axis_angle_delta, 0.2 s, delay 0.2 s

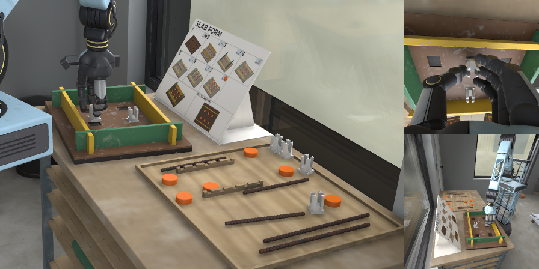R 645 338 878, 3 8 -100, 42 90 8, 22, tips 0 -21 176, 30 15 177, 0 24 179, -30 15 177. Camera -492 -1059 1556, 70 60 -39, 67 -74 6

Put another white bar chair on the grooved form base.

position: 0.1 0.1 -1.5; gripper: 0.6; thumb: 0.0 0.6 -0.2; index: 0.0 0.0 0.0; middle: 0.0 -1.1 -0.3; ring: 0.0 0.0 0.0
